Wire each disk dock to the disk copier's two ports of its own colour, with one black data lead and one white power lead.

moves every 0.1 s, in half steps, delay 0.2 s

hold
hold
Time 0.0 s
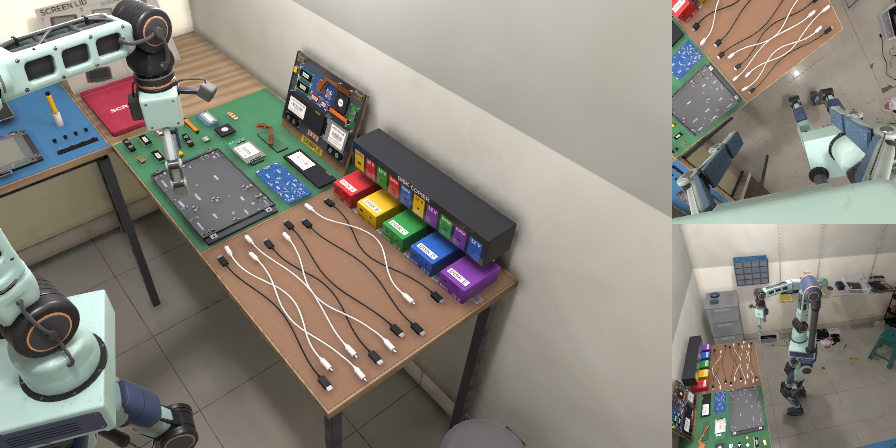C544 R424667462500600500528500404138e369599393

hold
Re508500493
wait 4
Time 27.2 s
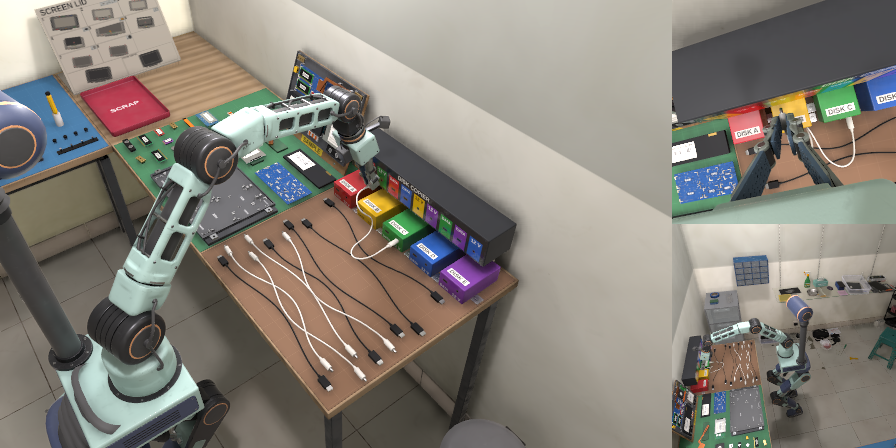C544 R518740544527594521560501420010e436663468

R502502501
R503500504
R506500505
R510500507
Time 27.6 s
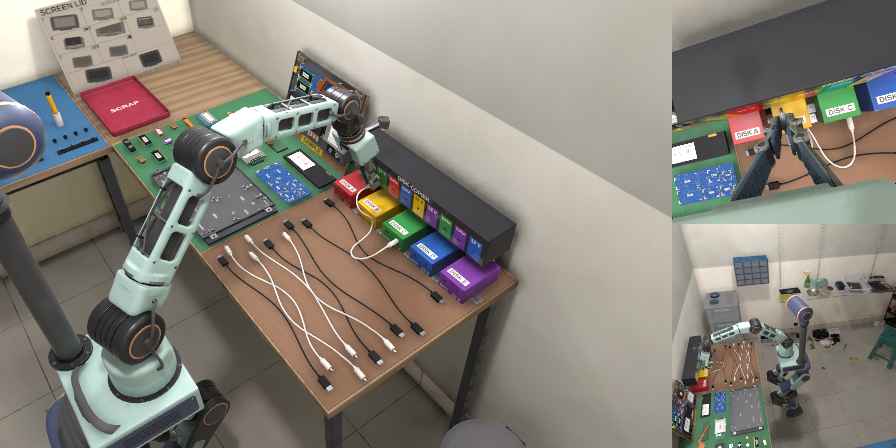C544 R518740544527594521560501420010e436663468

R515500511
R516500512
R519498516
R525498518
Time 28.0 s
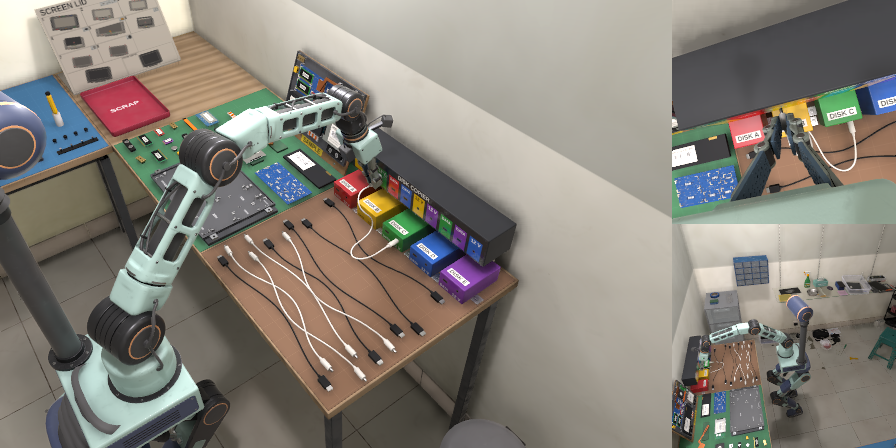C544 R519740545527594521560501420010e438666470

hold
hold
hold
R505496504
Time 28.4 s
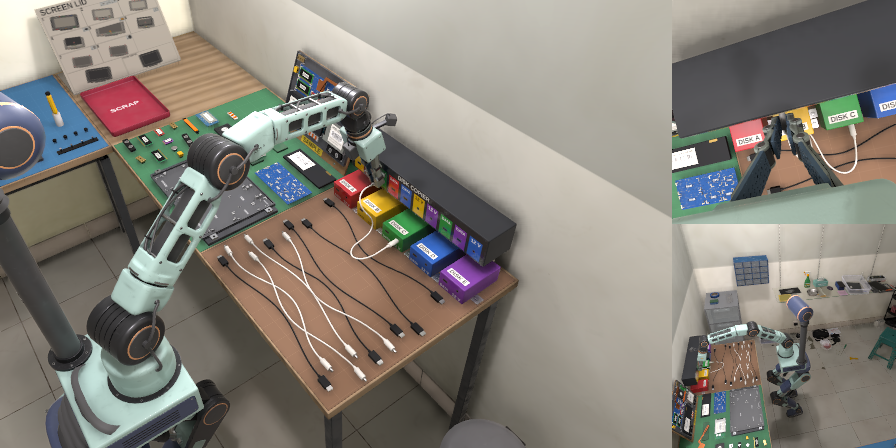C544 R521740547526595520560501420010e441670472

R498496499
hold
R499496497
hold
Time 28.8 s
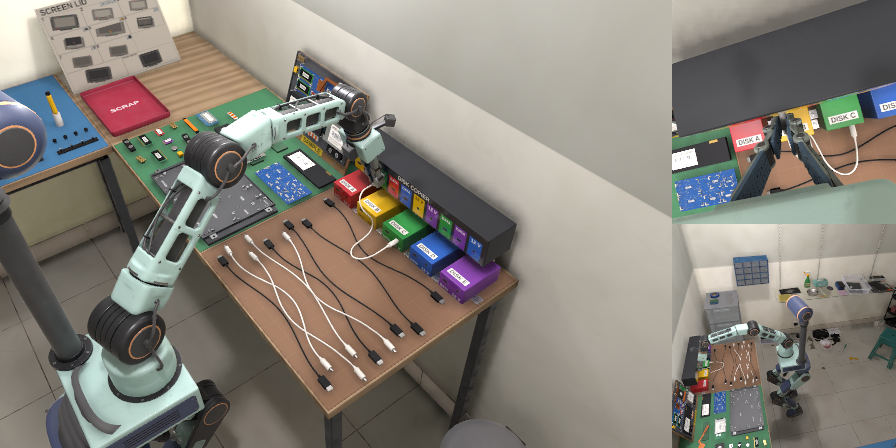C544 R521741546527594521560501420010e439668470

hold
R500496500500500500511
hold
R500496500
hold
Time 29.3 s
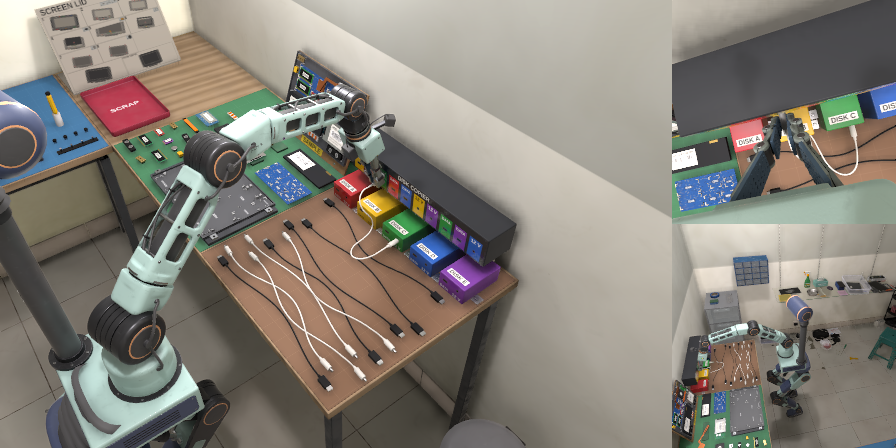C544 R521740546527594521561501420020e439668470

hold
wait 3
R497486496
R493472492500504500500
R493462481500516500500
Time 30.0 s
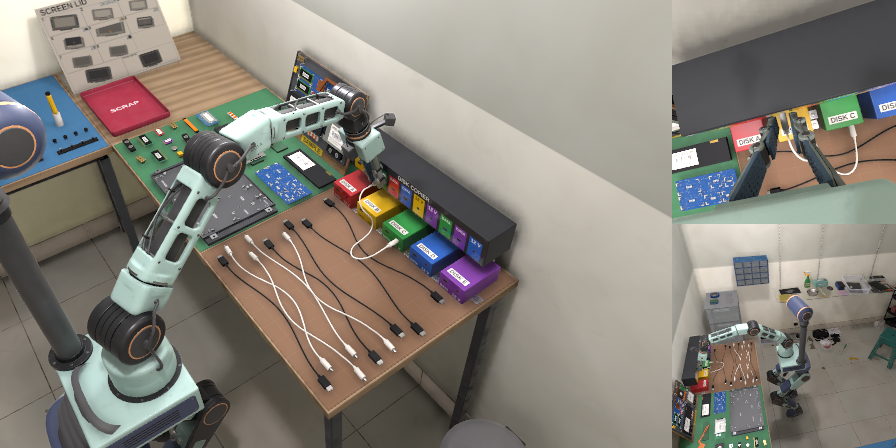C544 R521739546527594521561501420021e439667470

R497464470500528500500
R511484454500534500500
R523508442499536502500
R533520434499538502500
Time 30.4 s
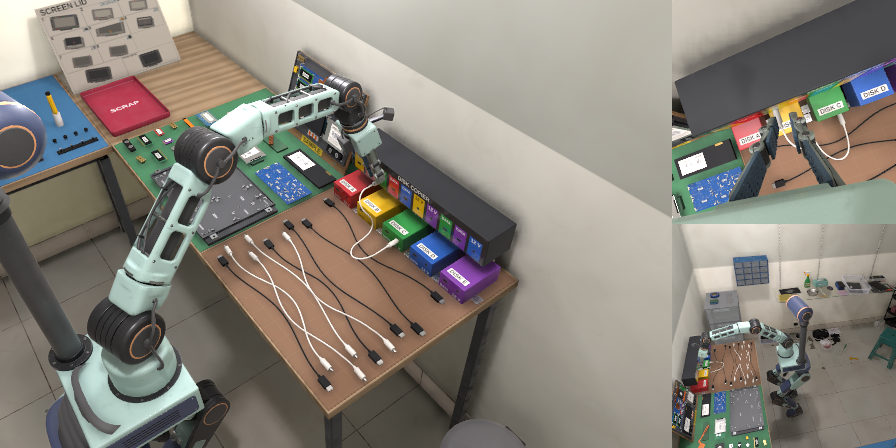C544 R520732541530594518548501412021e436664469

R531520433500536500500
R530520432500536500500
R531520435498538499500
R531520433498538499500
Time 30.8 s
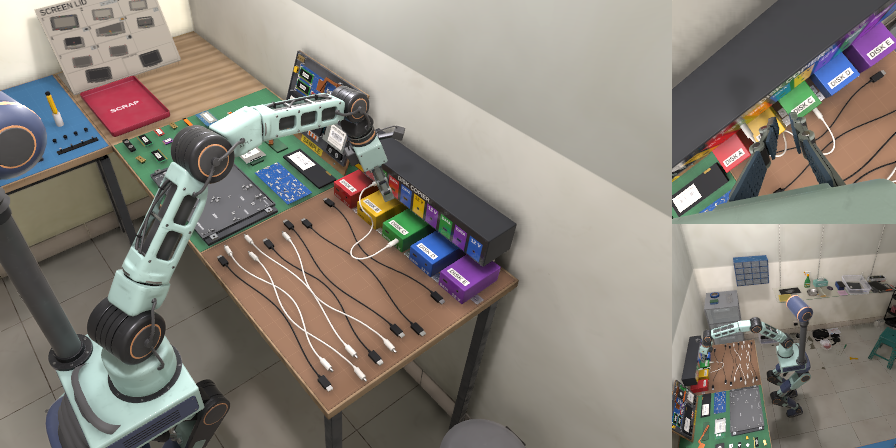C544 R526736527533594509523501403021e435662467

R528520436500536500500
R531518433500538500500
R531518435500538500500
R530518437498536499500
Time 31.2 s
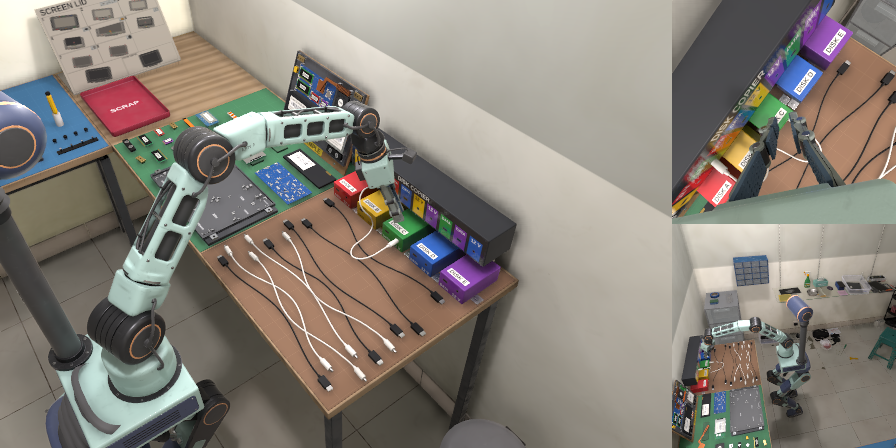C544 R534741511534594498490501400021e437662466

R530520432498536499500
R531520433500538500500
R529518434500538500500
R528520436500536500500
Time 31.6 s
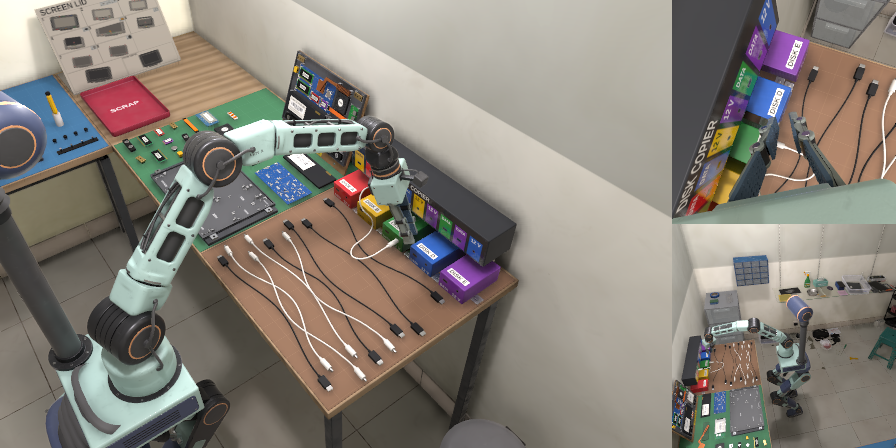C544 R540745498532594490467501406021e439664466

R531520435500536500500
R532522438500536500500
R532524442501536498500
R529532452504536495500
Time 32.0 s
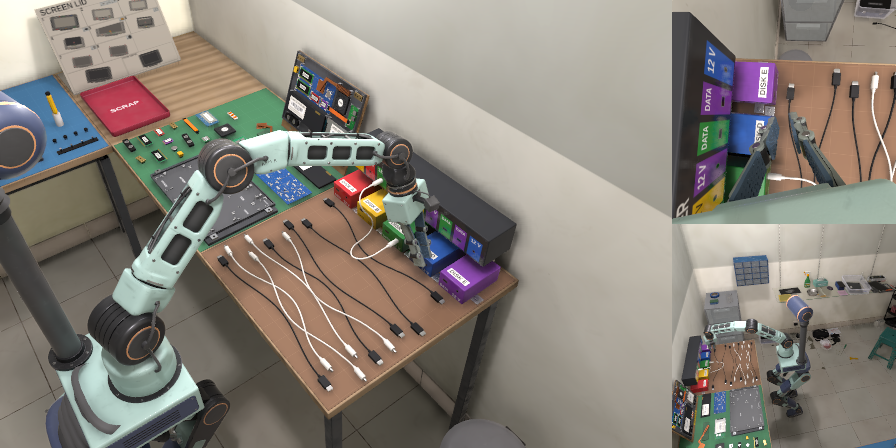C544 R546749484528594481442501419021e445668466

R529534463505532494500
R523528475505524494500
R514520489503514495500
R506508496502506496500
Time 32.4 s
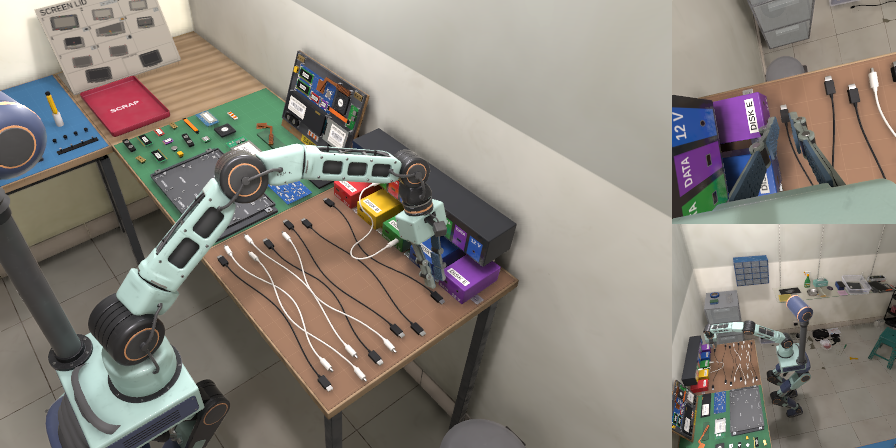C544 R553756474525594477423505436021e451674466

hold
hold
hold
R499512502
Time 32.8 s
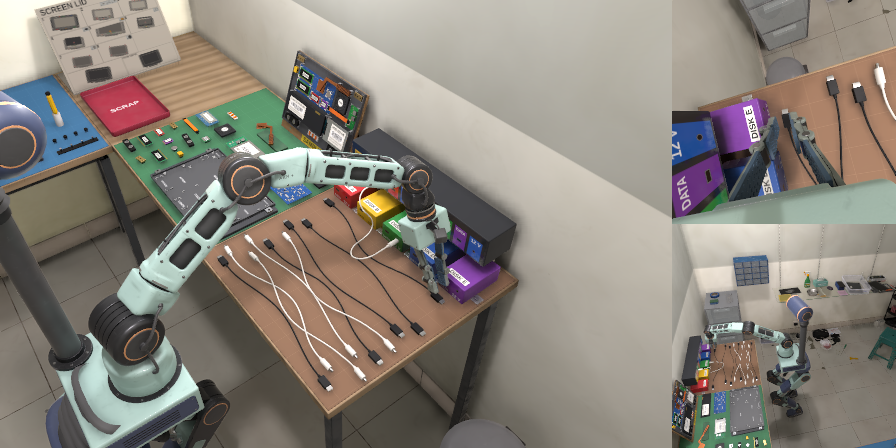C544 R554758473526594478420508440021e453676466

R499524502500502500500
R498530504
R499528502500502500500
R500526500
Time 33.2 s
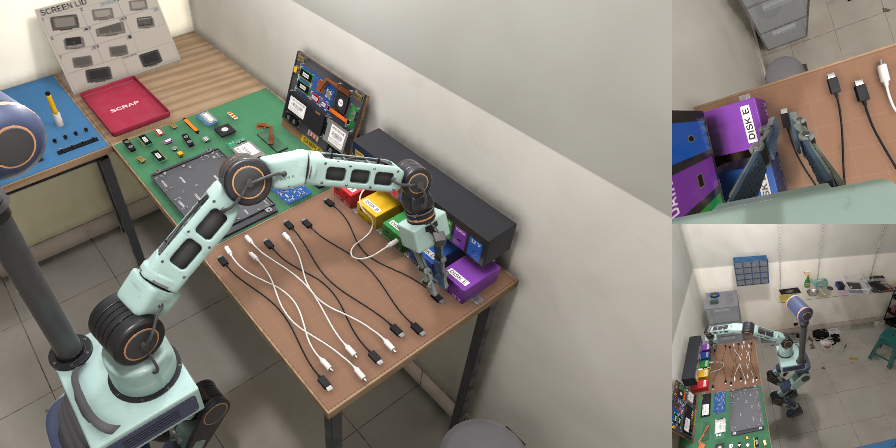C544 R554761473526594477420508441021e453676467

R500524500
R498516499496500503500
R498506499495500506500
R500502500494500508500
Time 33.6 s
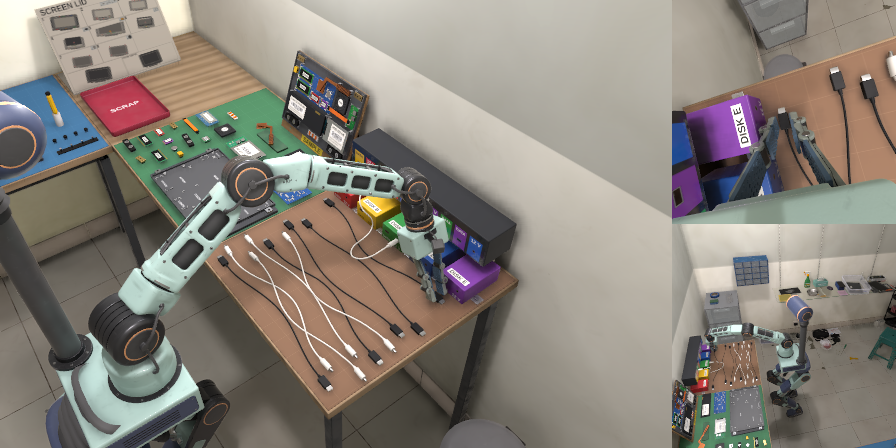C544 R554766474525594477420507441021e454679468

R500502500495500506500
R500500500498500504500
hold
hold
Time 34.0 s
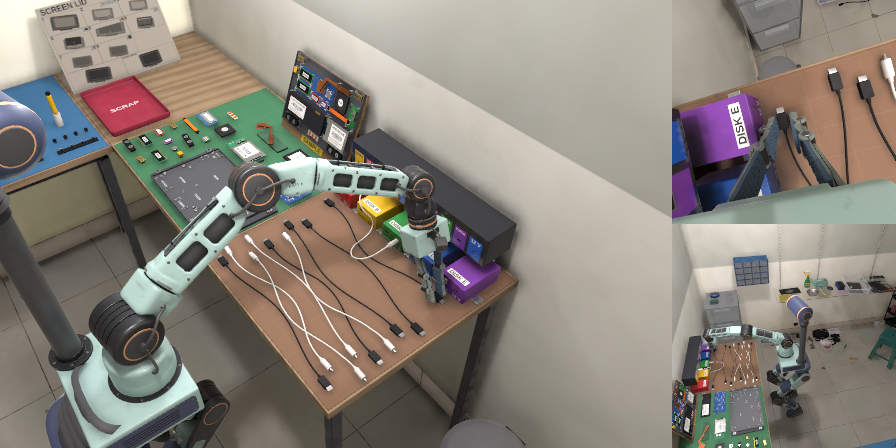C544 R554767474521594473419501441021e456683468

R499502502500500500479
hold
R500500500
hold
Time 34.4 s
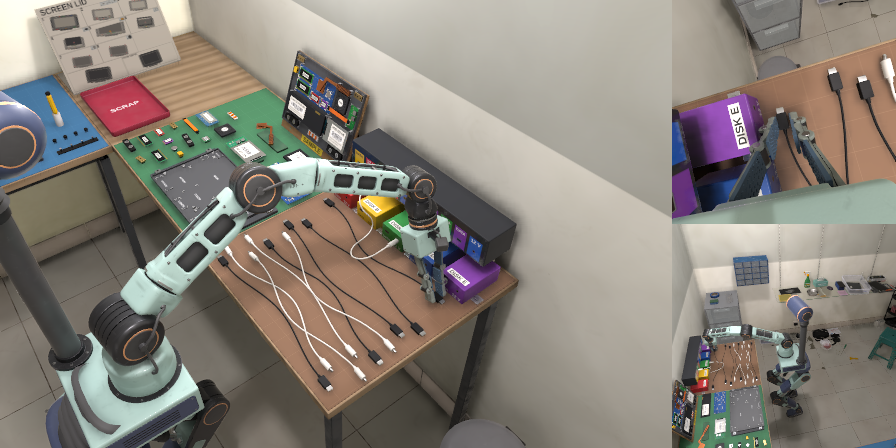C544 R554767474521594473419501441017e457683468

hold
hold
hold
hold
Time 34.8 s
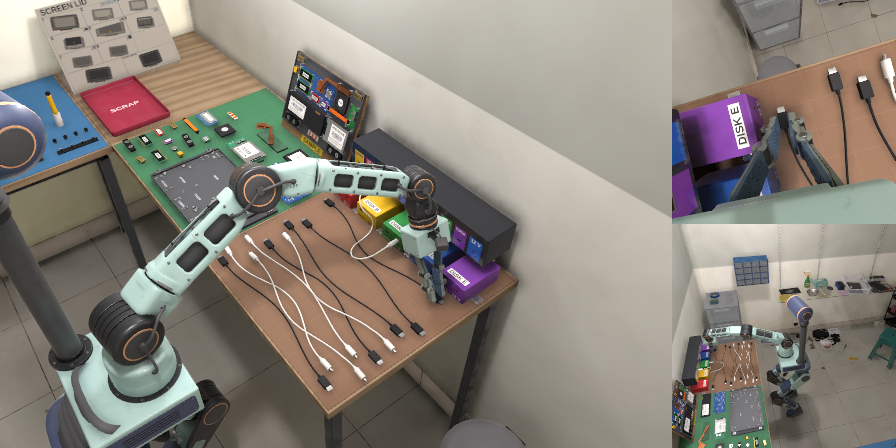C544 R554767474521594473419501441016e457683468

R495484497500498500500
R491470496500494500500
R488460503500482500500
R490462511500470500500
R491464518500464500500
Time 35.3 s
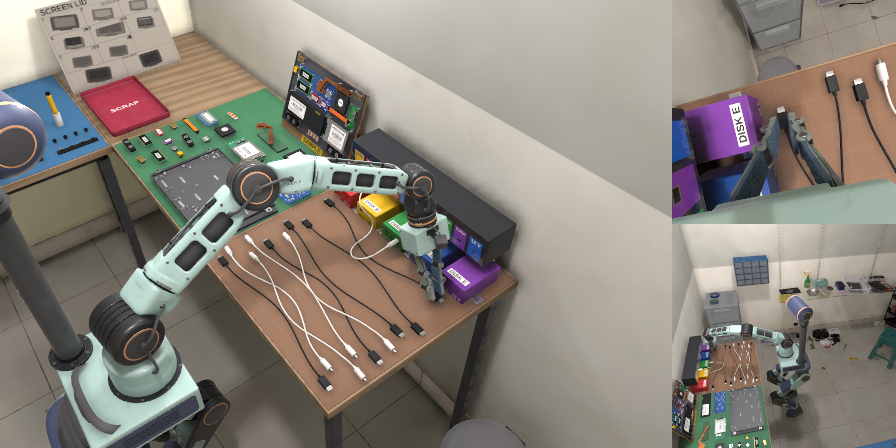C544 R552763473522594474422501438017e454678467

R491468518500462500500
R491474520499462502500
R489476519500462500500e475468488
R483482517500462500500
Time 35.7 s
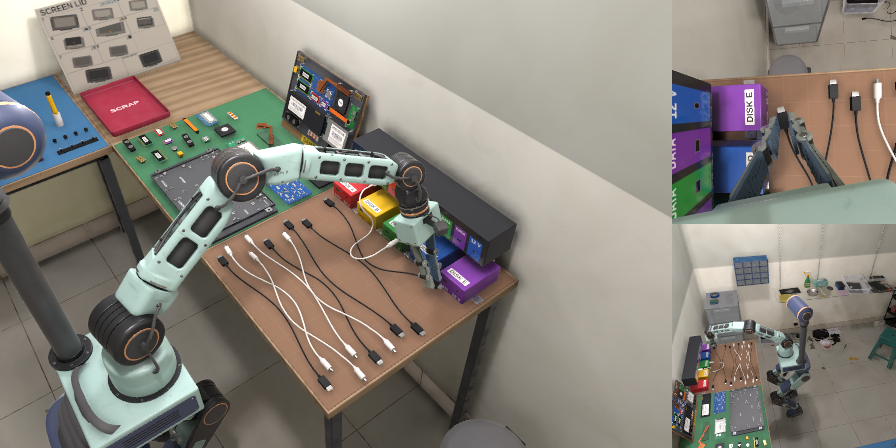C544 R550755477528594481441501419016e449670464

R476488518500462500500
R472494518500460500500
R469500514500462500500
R467502513500462500500
